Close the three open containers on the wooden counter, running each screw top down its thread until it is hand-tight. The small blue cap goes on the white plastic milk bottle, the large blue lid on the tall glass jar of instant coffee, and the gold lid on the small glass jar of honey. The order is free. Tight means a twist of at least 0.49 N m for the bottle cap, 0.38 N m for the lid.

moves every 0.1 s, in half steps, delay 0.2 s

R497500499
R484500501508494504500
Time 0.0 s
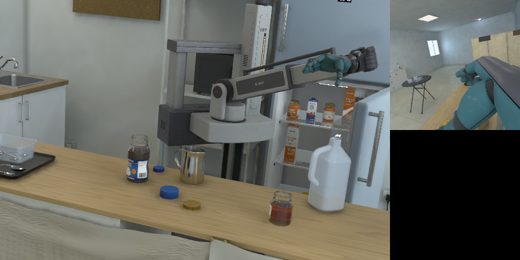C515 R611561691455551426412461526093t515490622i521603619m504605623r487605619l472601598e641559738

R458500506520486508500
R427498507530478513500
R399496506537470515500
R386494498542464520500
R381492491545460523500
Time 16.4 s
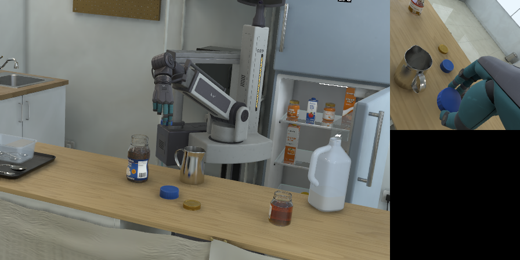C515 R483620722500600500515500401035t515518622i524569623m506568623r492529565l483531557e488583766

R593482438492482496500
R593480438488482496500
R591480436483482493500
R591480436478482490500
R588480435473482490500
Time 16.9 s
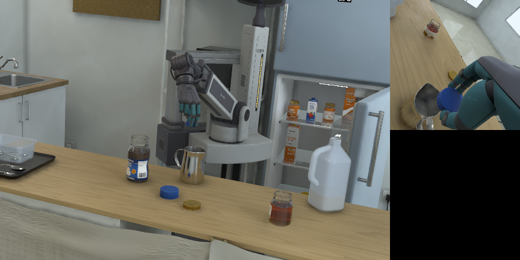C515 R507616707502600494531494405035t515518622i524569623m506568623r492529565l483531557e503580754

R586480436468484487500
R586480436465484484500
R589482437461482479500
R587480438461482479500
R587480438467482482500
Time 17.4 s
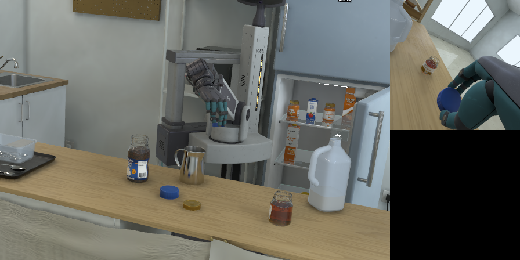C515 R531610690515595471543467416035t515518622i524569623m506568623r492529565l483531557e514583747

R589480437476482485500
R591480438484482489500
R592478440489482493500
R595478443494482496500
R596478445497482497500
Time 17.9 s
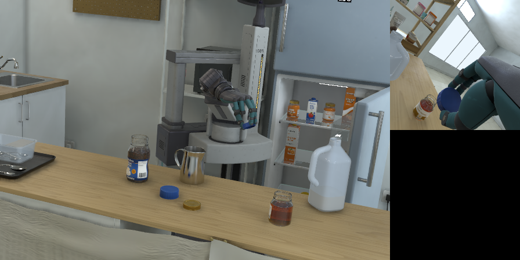C515 R555604675533583456550445433035t515518622i524569623m506568623r492529565l483531557e524589736

R599476448499480498500
R600476452500480500500
R603476460503480503500
R606476465507480508500
R611476467520478523500
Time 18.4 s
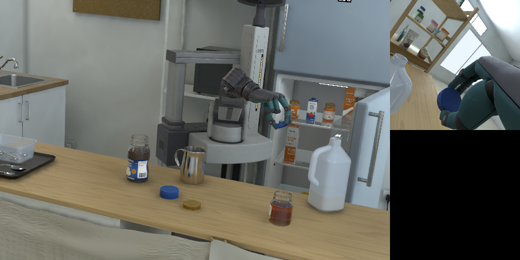C515 R581598663541583462560444443035t515518622i524569623m506568623r492529565l483531557e540584719

R613476473532478538500
R615476479535478549500
R615482485533478550500
R609490491526480542500
R596500498518482530500
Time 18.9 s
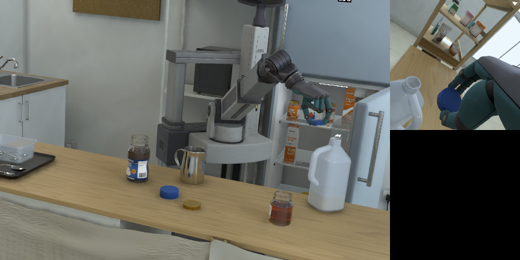C515 R609593658518598489583479448035t515518622i524569623m506568623r492529565l483531557e567565698

R568514501509488516500
R540522499504492505500
R516516499500496500500
R504506499
hold
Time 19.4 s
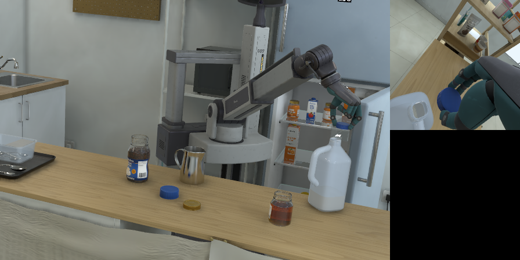C515 R627595658499600501590501457035t515518622i524569623m506568623r492529565l483531557e593556687

hold
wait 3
R496500499
hold
hold
hold
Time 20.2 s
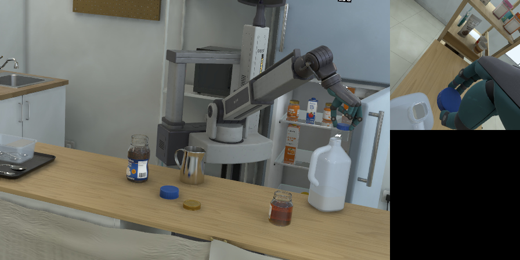C515 R627596658500600501591500457035t515518622i524569623m506568623r492529565l483531557e593557687

R498502507500492500500
R496504518500484500500
R492508528499476498500
R492514532499470498500
R492532528500474500500
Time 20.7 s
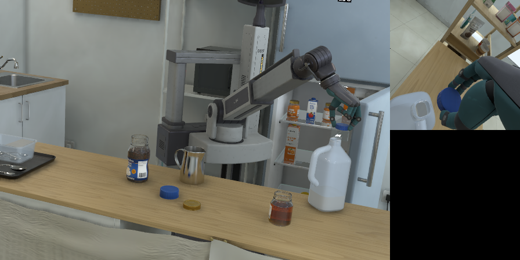C515 R627596660500600500593500462035t515518622i524569623m506568623r492529565l483531557e592558687

R494546519500482500500
R497544509500490500500
R499530503
R500518500
R499516498
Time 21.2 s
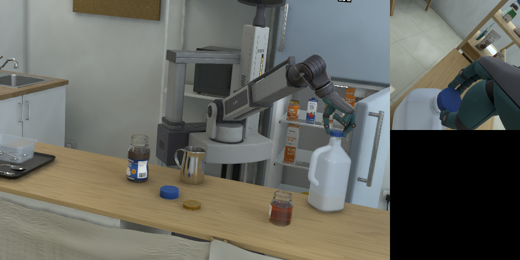C515 R625604666500600500598500481035t515518622i524569623m506568623r492529565l483531557e590565689

R499512498
R499510498
hold
Rt500518496
hold
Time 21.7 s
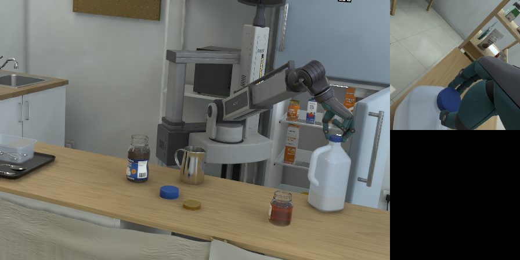C515 R625608666500600500598500481035t516518622i524569623m506568623r492529565l483531557e590569689

hold
hold
hold
hold
hold
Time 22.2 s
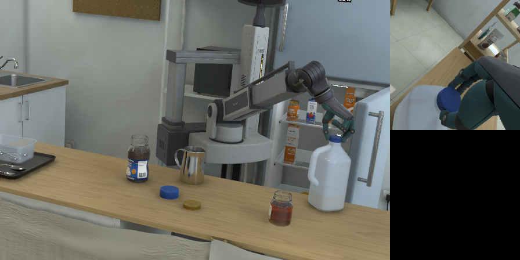C515 R625609666500600500598500481035t516518622i524569623m506567623r492529565l483531557e590569689

hold
hold
hold
R499504498t502529491i498485497m500486495l501500502
R499510498t504541484i497479494m499480491
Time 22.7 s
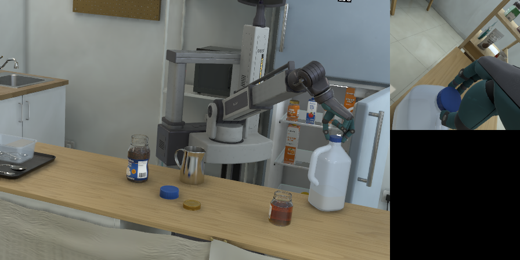C515 R625609666500600500598500481035t515518622i524569623m506567623r492529565l483531557e590569689

R499514498t504541483i497478494l501500501
R499516498
R499518496
hold
R500518494503510501500
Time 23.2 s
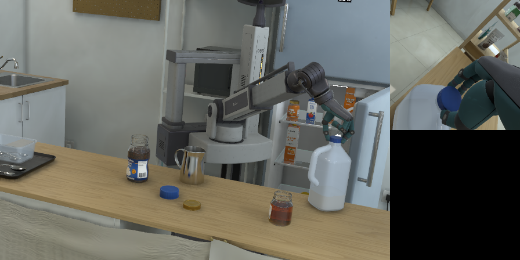C515 R625610667500600499598499481033t515520622i526569623m504566623r492529565l483531557e590570689

R499518496503526501500
R499518496500544500500
R499520496500558500500
R501518496501568502500
R501518496501572502500
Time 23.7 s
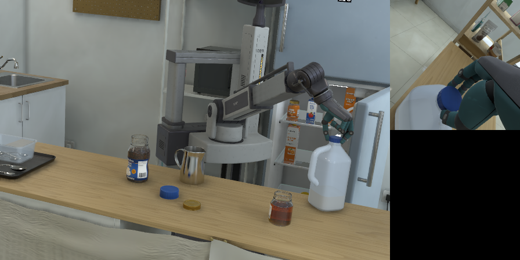C515 R625610667501600500594500465033t515519622i526568623m504566622r492529565l483531557e590571694

R499520498501572502500
R499520498501572502500
R501518497501572502500
R501518497501572502500
R501518497500572500500
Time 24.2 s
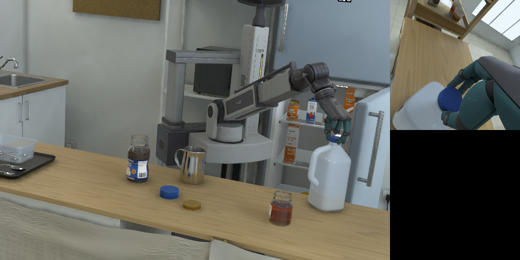C515 R625610667501600501556500417033t513519622i526567623m504566622r492529565l483531557e597571707

R501520497502572499500
R501520497503572501500
R501518497503572501500
R501518497502570499500
R501518497502572499500
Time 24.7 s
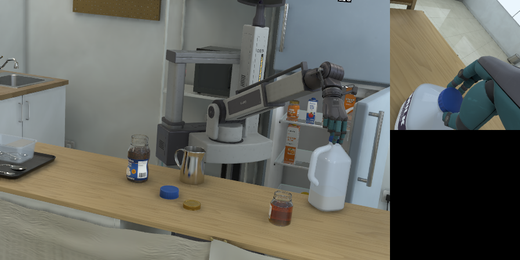C515 R624610667502600501495501400033t511518621i526567623m504566622r492529565l483531557e610571713

R501520497502572499500
R501520497502572499500
R501520497502568499500
R501518497502562499500
R501518497502552499500
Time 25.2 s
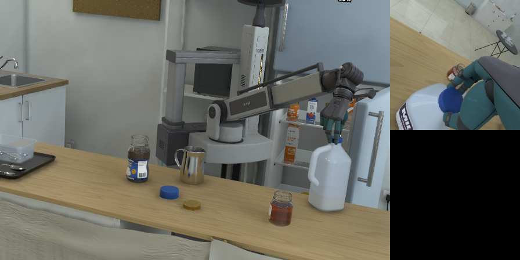C515 R624610667504600500437502422033t510519621i526566623m504566622r492529565l483531557e624571709

R501520496501540497500
R501520496501524497500
R501520496502510499500
hold
hold
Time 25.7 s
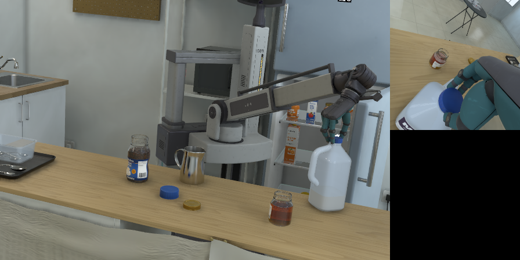C515 R623610667505600498412503453033t509519621i525566623m504566622r492529565l483531557e631570703

R503514495t507531491i497486497m501486495l501500500
R503508495t502509499i499496500m500496499r500500499l500499500
R503506495502500499500t500499500i500501500m500501500r500500501l500500501
R501506496504500501500r500500501l500500501
Rt501500500r499500500
